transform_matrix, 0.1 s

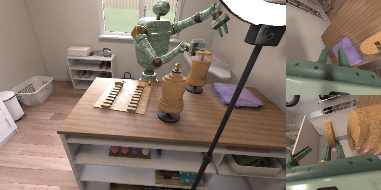R 583 -8 1132, 98 -22 1, 1 0 -100, 15. L 697 19 1286, 66 -27 -70, -71 7 -70, 29. Base. Camera 1149 -1145 1443, -62 57 -53, 66 75 5
right matrix: -0.217 0.006 0.976 0.583 -0.976 0.000 -0.217 -0.008 -0.002 -1.000 0.006 1.132; gripper: 0.015
left matrix: -0.242 -0.708 0.664 0.697 -0.959 0.073 -0.272 0.019 0.144 -0.703 -0.697 1.286; gripper: 0.029
base: 0.000 0.000 0.000

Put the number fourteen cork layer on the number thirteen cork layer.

right matrix: -0.217 0.006 0.976 0.584 -0.976 0.000 -0.217 -0.008 -0.001 -1.000 0.006 1.122; gripper: 0.008
left matrix: -0.242 -0.708 0.663 0.697 -0.959 0.073 -0.272 0.019 0.144 -0.702 -0.697 1.286
